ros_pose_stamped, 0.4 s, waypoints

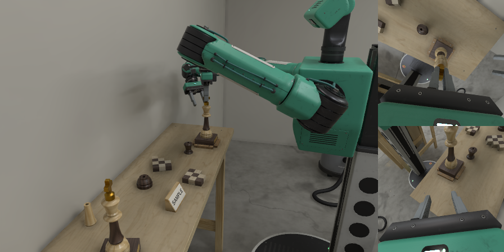R 636 -215 146, -53 47 -70, 67 74 0, 50. L 537 -45 224, 1 0 -100, 42 -91 0, 10. Camera 105 1088 553, 39 -85 -36, -91 -41 -2
right_pose: {position: {x: 0.6363, y: -0.2146, z: 0.1456}, orientation: {x: -0.332, y: -0.861, z: -0.137, w: 0.359}}
right_gripper: {position: 0.0499}
left_pose: {position: {x: 0.5370, y: -0.0450, z: 0.2243}, orientation: {x: 0.976, y: 0.216, z: 0.003, w: 0.000}}
left_gripper: {position: 0.0096}

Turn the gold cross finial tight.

right_pose: {position: {x: 0.6364, y: -0.2146, z: 0.1459}, orientation: {x: -0.332, y: -0.861, z: -0.136, w: 0.359}}
left_pose: {position: {x: 0.5374, y: -0.0467, z: 0.2233}, orientation: {x: 0.968, y: -0.251, z: 0.002, w: 0.000}}
left_gripper: {position: 0.0000}
